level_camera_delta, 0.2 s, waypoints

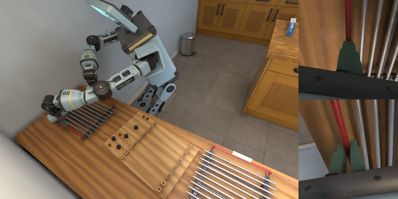R -462 873 925, 0 100 0, -53 0 -85, 9. L -624 861 658, 0 100 0, 72 0 70, 0. Base. Camera 1754, -5 71 70, 100 8 0

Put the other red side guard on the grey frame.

R501495501500501500491 L500499500 B500500500
